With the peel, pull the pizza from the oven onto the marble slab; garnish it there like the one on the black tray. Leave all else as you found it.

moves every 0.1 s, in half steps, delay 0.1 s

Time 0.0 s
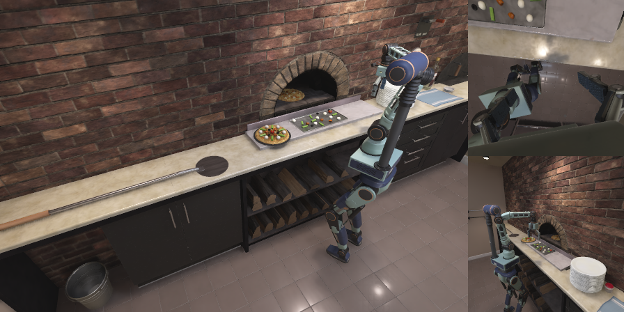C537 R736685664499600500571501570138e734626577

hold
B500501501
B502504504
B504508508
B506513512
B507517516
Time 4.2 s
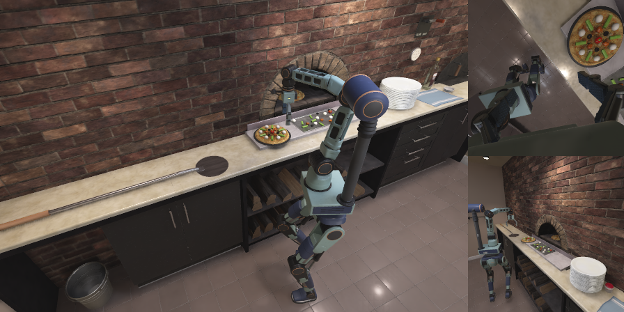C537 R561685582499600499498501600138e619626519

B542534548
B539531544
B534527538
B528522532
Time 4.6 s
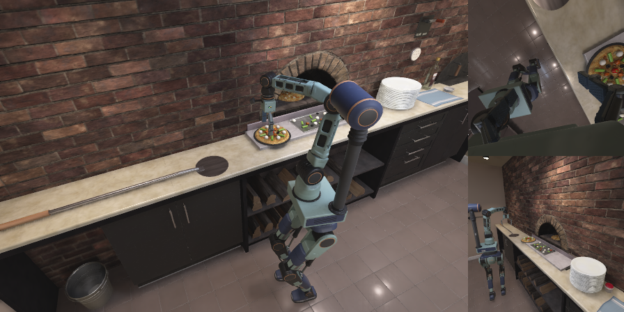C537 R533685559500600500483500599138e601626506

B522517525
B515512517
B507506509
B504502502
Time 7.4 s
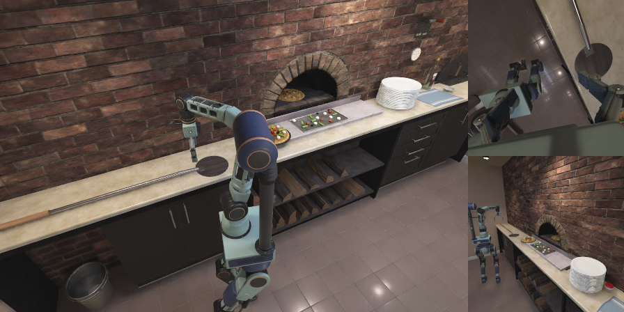C537 R441685512499600499489501599138e505626455

B553522431
B556523427
B557524424
B557524425
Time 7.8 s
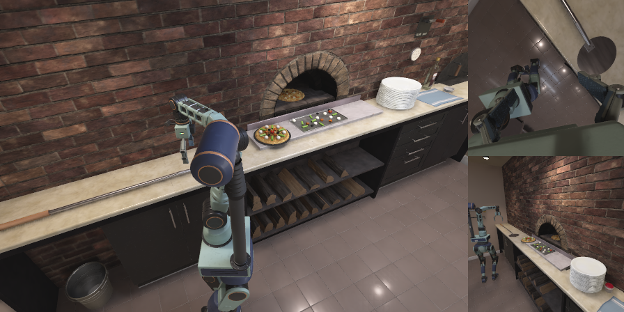C537 R433685510499600499511501599138e483626440

B555523427
B552521431
B548520437
B542518444
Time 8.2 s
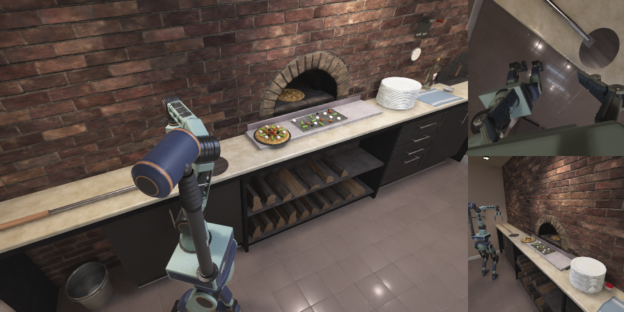C537 R426685510499600500532501595138e460626431

B534515454
B525511466
B516508478
B507504490
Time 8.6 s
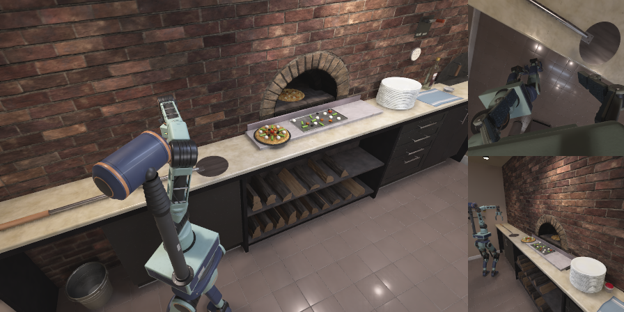C537 R421685511499600500544501590138e447626428

B502502496
B502504495
B504509489
B506513483
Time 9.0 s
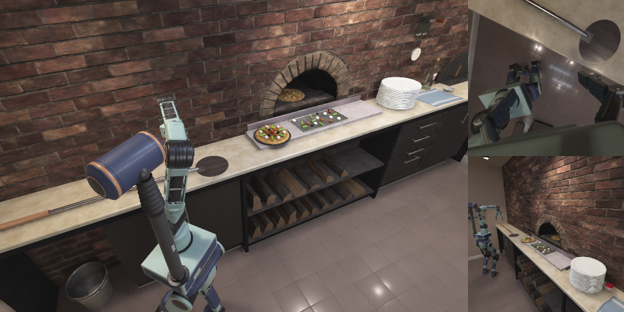C537 R422686510499600500546501589138e445626426

B508517478
B510521473
B511524469
B513527465
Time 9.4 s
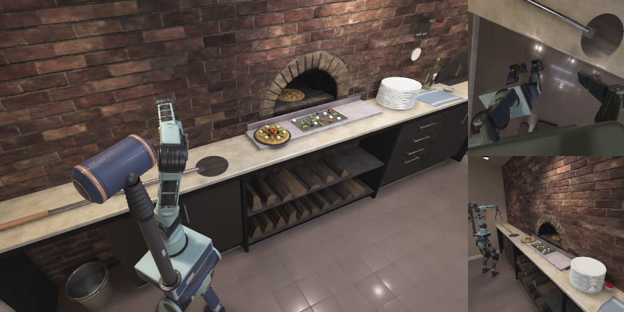C537 R420685505499600500552501586138e438626419

B514529461
B515532458
B516533456
B517535454
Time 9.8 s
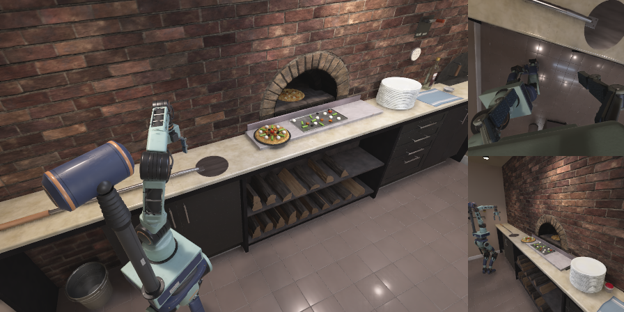C537 R418685497499600500562501579138e425626409

B518536452
B518537451
B518536451
B518537451
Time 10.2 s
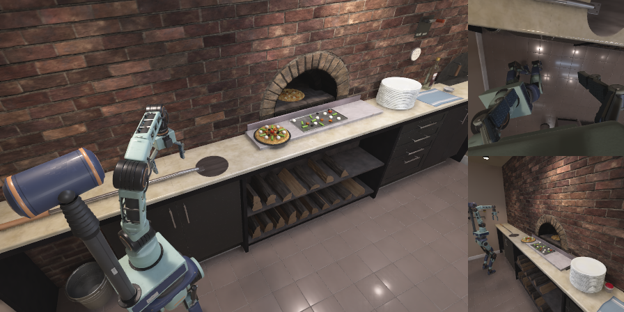C537 R414685487499600500573501569138e407626399

B518536452
B518536453
B517534454
B515533457
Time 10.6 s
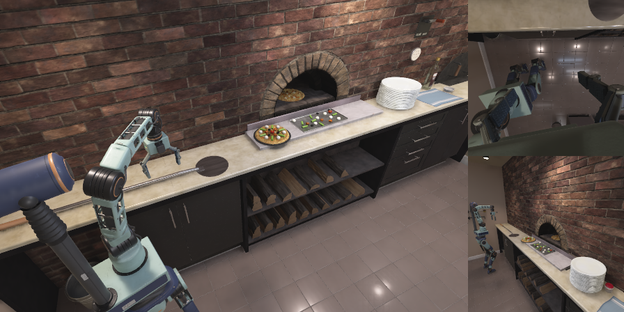C537 R409685478499600500582501557138e389626392

B514530460
B513528463
B512525467
B510521472
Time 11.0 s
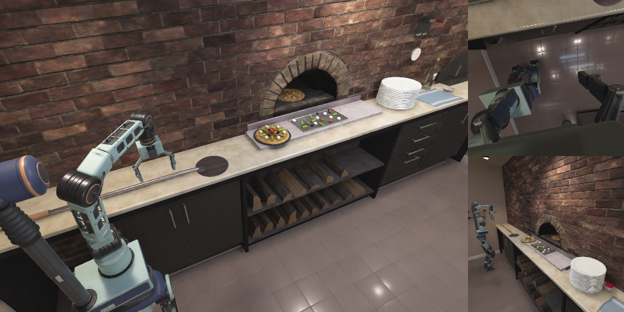C537 R403685472499600500588501547138e375626389

B509518476
B507515481
B505511486
B503507491
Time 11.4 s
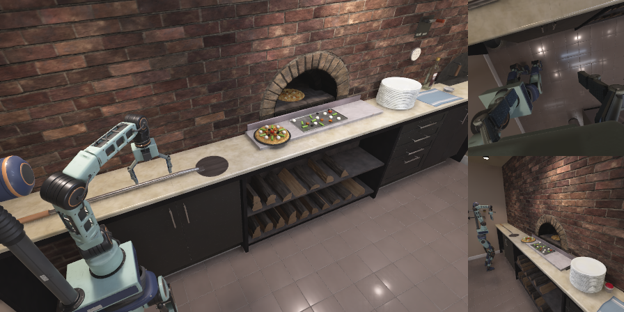C537 R400685468499600500591500541138e367626388

hold
hold
hold
hold
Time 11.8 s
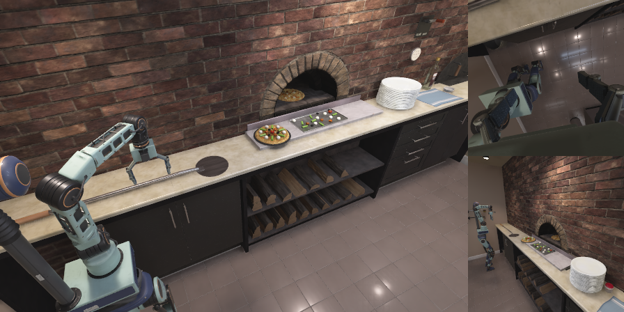C537 R400685468499600500592500540138e366626388

R497500505
R494502511498496498500
R488504519495494497500
R481504526495492495500
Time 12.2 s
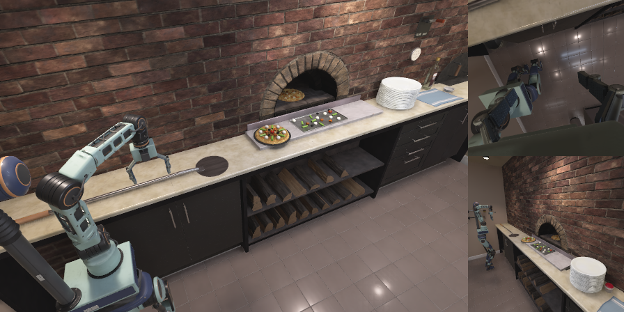C537 R399686469500600499591500542138e365625391

R476504533494488493500
R471506540492486491500
R463510548492484489500
R456514554491482487500
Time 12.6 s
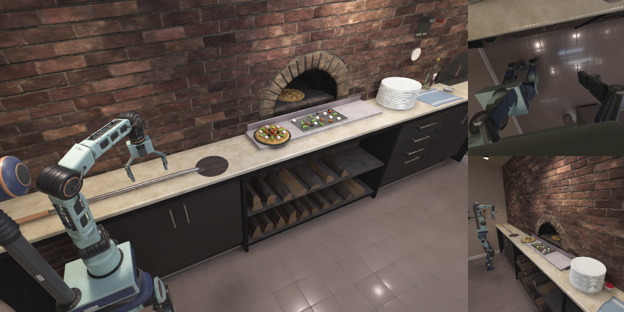C537 R393687477506600494587498550138e359623401

R448514557489478486500
R439518559489476486500
R431522561489474484500
R424524560488474482500e431508563
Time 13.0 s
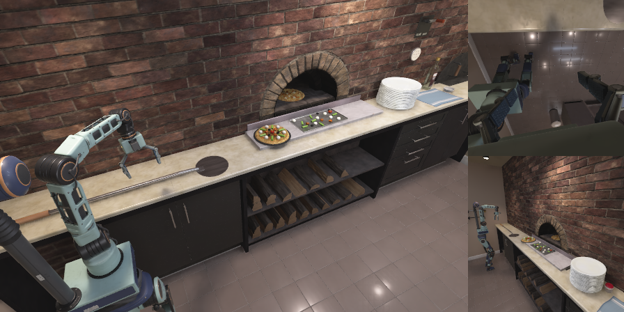C537 R381691490518598487577494564138e348623415

R416528560488472480500e419514561
R406530558490468480500e409520555
R402536552489468478500e405526546
R397538547491466477500e398534539
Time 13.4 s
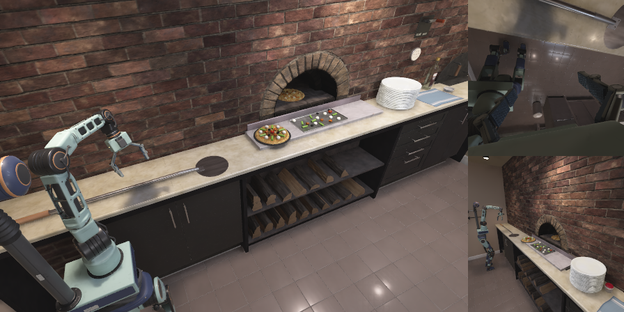C537 R362697503536592484559491580138e329627428

R392542542491466475500e396542529
R391544534491464475500e394548520
R387550527491464475500e391554508
R388550521493466475500e395560497
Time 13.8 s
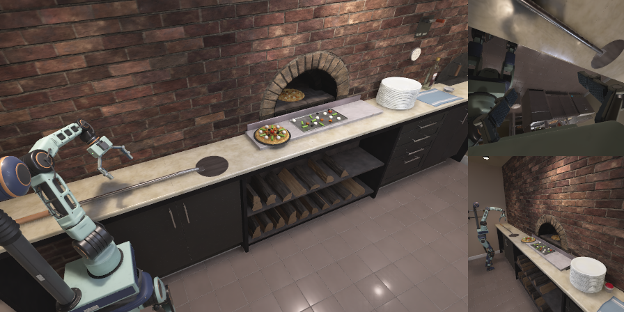C537 R339706512556582489534489593138e305638433

R388552512493464475500e399566486
R395552505495466476500e407568476
R400554498495466476500e414570468
R405552493495468476500e423570465
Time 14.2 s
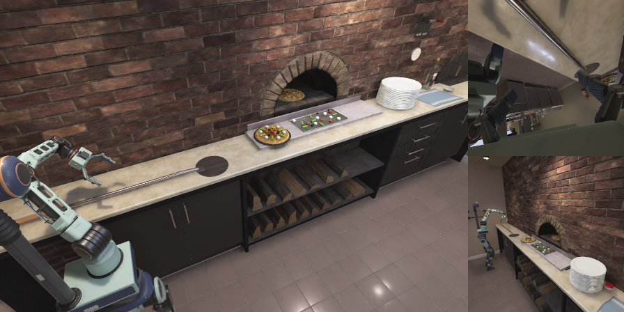C537 R315718515572569502507490599138e284653429

R410552490496470478500e430570459
R418550486498472480500e440568457
R427546484498474482500e450566455
R435542483498476482500e461560457
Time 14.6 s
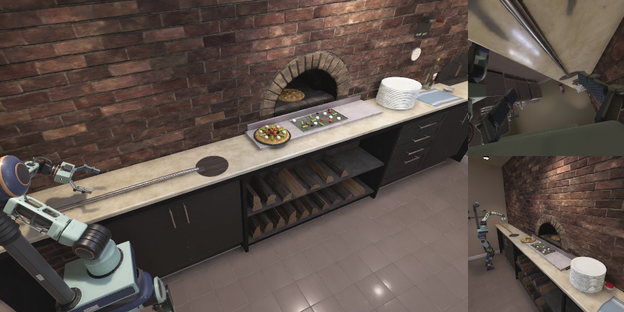C537 R295729512581556518483494598138e270669420

R443540481497478484500e467554460
R452534483497480486500e474546462
R460528486500484488500e479542468
R469524488500488492500e485534475
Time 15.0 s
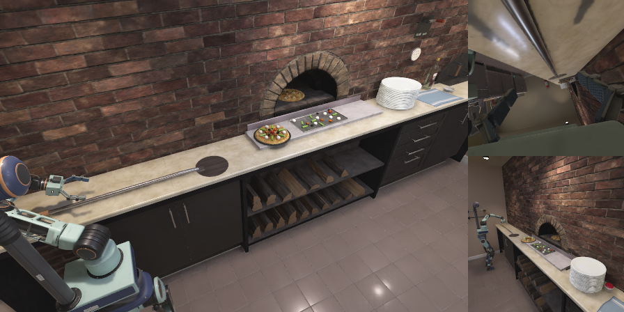C537 R283737509583547530466498594138e264680412

R478518490499492494500e490526482
R486510493499494496500e495514487
R493506497
hold
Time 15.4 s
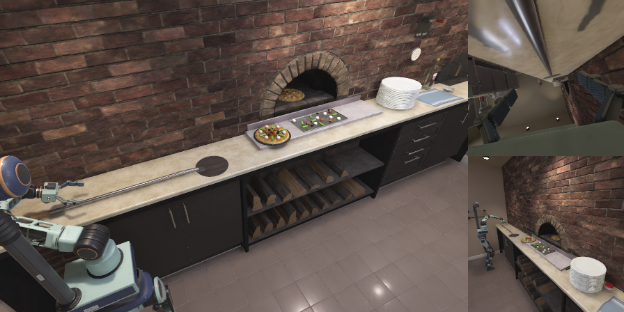C537 R279740507583543535461500592138e262684409

R500500500500500500500
hold
hold
R497512505500500500460
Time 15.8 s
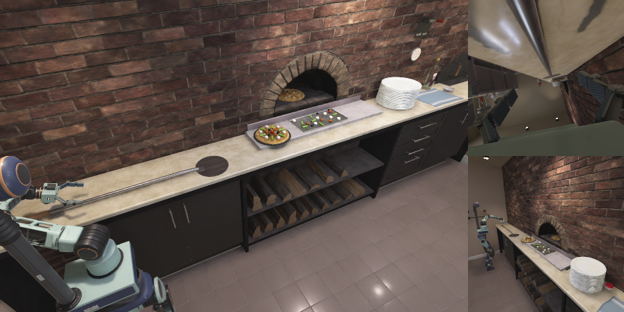C537 R279740507583543535461500592138e262684409

R493528507500500500460
R493546507500502500460
R493558507500502500460
R495554505500500500460
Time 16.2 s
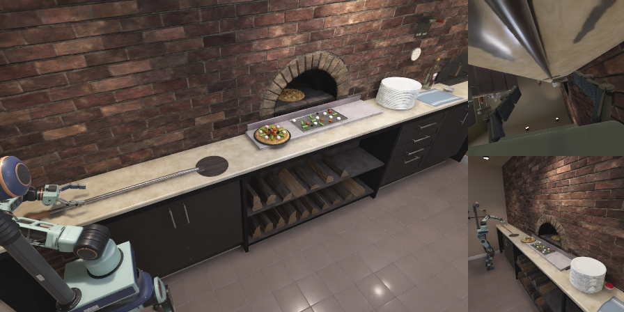C537 R277748508583543535462500592111e261690412

R498542502500500500460
R500522500500500500471
hold
R500500500
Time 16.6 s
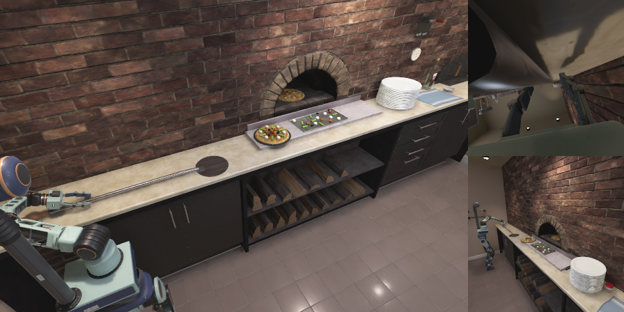C537 R277755509584542535462500592060e260693414

hold
hold
R500504500
R500510500
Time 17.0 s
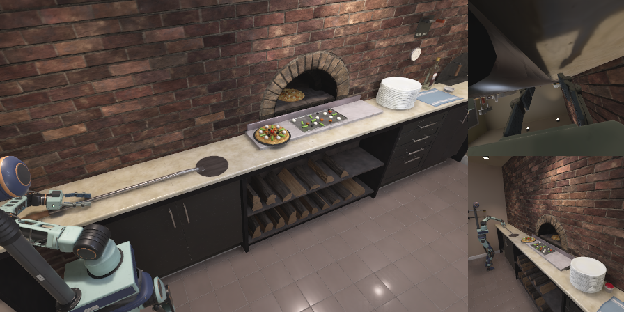C537 R277755509584543535462500592060e260693414

R500512500
R500512500
R500512500
R500512500
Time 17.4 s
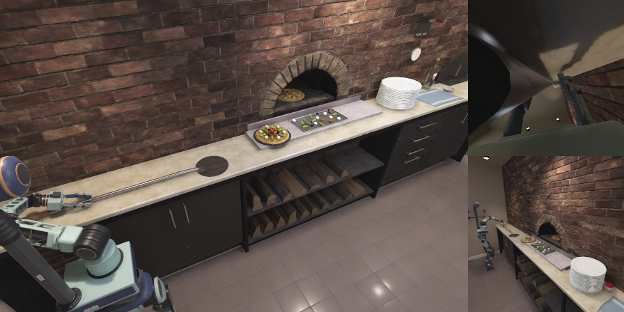C537 R277757509584543535462500592060e260694414

R500498500
hold
hold
R500500500
